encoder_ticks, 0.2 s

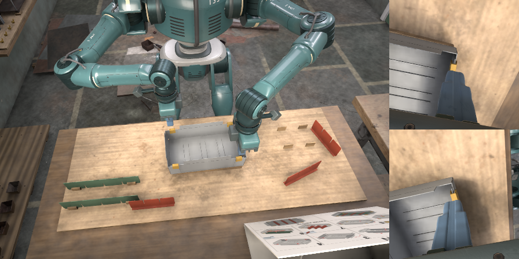R joints 78 35 -75 112 -97 101 -17, 408 -115 134, 0 -1 -100, -100 -3 0, 0. L joints 102 20 -109 75 -75 79 -37, 542 99 134, 0 0 -100, 100 3 0, 0. Torso joints 365. Base. Camera 979 -67 833, -60 3 -80, 9 100 -2
2932,2450,1193,3318,947,3198,1850,0,3205,2275,810,2897,1190,2949,1631,0,365,0,0,2048

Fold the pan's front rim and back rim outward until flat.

2916,2455,1206,3333,937,3153,1787,0,3195,2292,830,2927,1178,2904,1580,0,365,0,0,2048
